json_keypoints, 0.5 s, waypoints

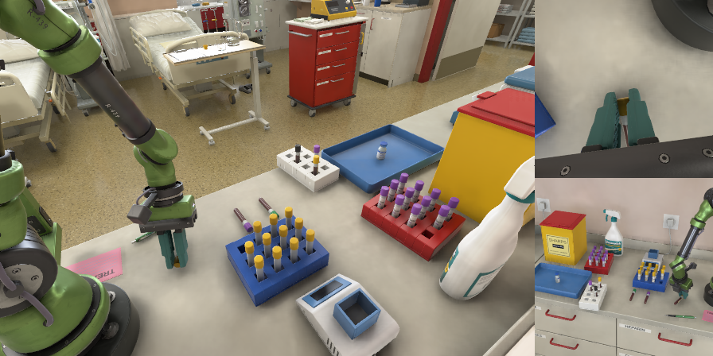R 176 60 30, -16 -35 -92, -91 40 1, 14. Camera 184 -331 477, 37 70 -61, 86 -50 -5
{"arm": {"points": [195.4, 101.7, 140.3, 191.4, 52.7, 29.5, 160.3, 66.4, 29.8]}}

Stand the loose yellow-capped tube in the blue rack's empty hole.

{"arm": {"points": [246.5, 128.8, 144.8, 257.0, 80.2, 34.5, 226.3, 83.2, 34.6]}}
